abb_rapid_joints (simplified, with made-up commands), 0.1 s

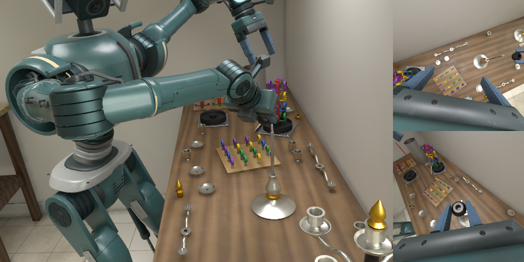R joints 102 35 -102 98 -59 40 -30, 496 12 1086, 13 73 -68, 99 -17 0, 33. L joints 145 63 -122 118 -76 76 36, 437 261 1175, 41 -10 -91, -25 -97 0, 110. Torso joints 425. Base. Camera 686 -805 1439, -38 83 -41, 92 38 -10
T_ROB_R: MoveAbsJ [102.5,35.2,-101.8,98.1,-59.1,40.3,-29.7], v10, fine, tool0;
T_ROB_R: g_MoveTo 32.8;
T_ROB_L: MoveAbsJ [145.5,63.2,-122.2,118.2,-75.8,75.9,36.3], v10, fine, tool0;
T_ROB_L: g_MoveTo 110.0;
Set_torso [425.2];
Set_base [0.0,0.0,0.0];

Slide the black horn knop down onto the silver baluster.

T_ROB_R: MoveAbsJ [101.5,31.3,-101.6,94.7,-59.5,39.5,-29.4], v200, fine, tool0;
T_ROB_R: g_MoveTo 0.3;
T_ROB_L: MoveAbsJ [145.5,63.1,-122.2,118.3,-75.8,75.9,36.4], v20, fine, tool0;
Set_base [-0.1,0.1,0.0];
